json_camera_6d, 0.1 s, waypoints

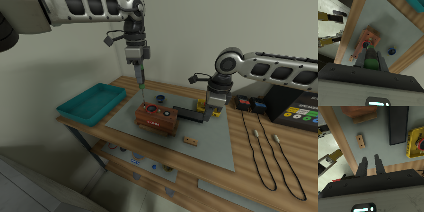R 189 38 422, 0 77 64, 36 -59 72, 22. L -75 -113 431, 1 76 65, 6 -65 76, 29. Base. Head 0 40. Camera 1294, 0 -77 -64
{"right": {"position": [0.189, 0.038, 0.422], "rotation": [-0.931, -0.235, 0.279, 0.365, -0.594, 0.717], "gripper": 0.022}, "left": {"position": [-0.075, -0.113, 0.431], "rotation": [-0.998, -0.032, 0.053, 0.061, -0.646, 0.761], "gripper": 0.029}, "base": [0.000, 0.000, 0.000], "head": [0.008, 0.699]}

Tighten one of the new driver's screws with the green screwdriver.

{"right": {"position": [0.189, 0.038, 0.421], "rotation": [-0.930, -0.233, 0.284, 0.367, -0.593, 0.716], "gripper": 0.022}, "left": {"position": [-0.076, -0.111, 0.432], "rotation": [-0.998, -0.037, 0.057, 0.067, -0.646, 0.761], "gripper": 0.000}, "base": [0.000, 0.000, 0.000], "head": [0.009, 0.696]}
